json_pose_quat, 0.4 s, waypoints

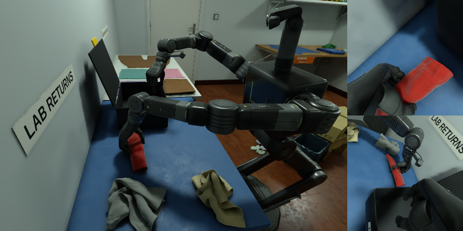R 545 -217 195, -1 0 -100, 64 77 0, 24, tips 15 20 124, 15 74 125, 6 44 74, -10 40 66, -21 39 60. L 668 6 32, -35 0 -94, -94 0 35, 53, tips 16 -13 125, 21 -82 125, 4 -81 126, -12 -80 122, -28 -77 109. Base. Camera 643 629 577, -19 -82 -53, -98 19 5
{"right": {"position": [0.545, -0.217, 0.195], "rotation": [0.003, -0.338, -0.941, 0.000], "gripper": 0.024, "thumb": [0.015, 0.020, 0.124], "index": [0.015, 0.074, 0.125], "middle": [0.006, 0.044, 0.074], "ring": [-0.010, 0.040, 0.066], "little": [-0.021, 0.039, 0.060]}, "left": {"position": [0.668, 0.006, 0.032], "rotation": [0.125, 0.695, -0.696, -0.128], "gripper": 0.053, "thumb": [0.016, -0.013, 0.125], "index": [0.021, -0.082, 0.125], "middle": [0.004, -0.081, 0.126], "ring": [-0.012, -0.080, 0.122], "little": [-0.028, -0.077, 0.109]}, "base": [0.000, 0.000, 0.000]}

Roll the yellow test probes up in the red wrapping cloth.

{"right": {"position": [0.545, -0.218, 0.194], "index": [0.015, 0.073, 0.125], "little": [-0.021, 0.039, 0.059]}, "left": {"position": [0.687, 0.003, 0.026], "rotation": [0.074, 0.703, -0.703, -0.080], "gripper": 0.038, "thumb": [0.016, -0.036, 0.121], "index": [0.021, -0.071, 0.124], "middle": [0.004, -0.073, 0.124], "ring": [-0.012, -0.077, 0.122]}}
